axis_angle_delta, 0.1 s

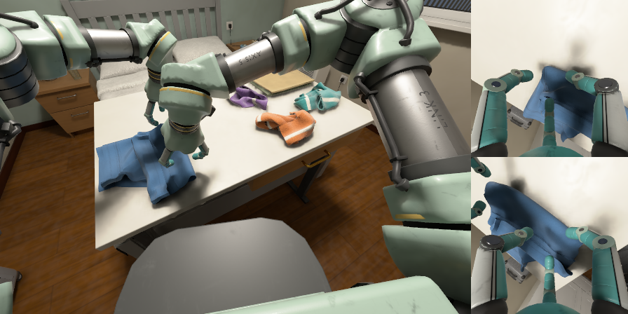R 453 91 908, 34 26 -90, -88 -25 -40, 60, tips 0 -38 146, 33 19 146, -33 19 146. L 639 159 904, 18 23 -96, -17 -95 -26, 60, tips 0 38 146, 33 -19 146, -33 -19 147. Base. Head -8 48. Camera 104 -11 1260, 66 -9 -75, -14 -99 0

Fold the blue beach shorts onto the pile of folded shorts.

right position: -0.1 0.0 -1.3; rotation: 0.68 -0.01 0.73 0.7; gripper: 6.1; thumb: 0.0 0.0 0.0; index: 0.0 0.0 0.1; middle: 0.0 0.0 0.0
left position: -0.1 0.0 -1.3; gripper: 6.0; thumb: 0.0 0.0 0.0; index: 0.0 0.0 0.0; middle: 0.0 0.0 0.0
base: 0.0 0.0 0.0
head: -0.1 0.0
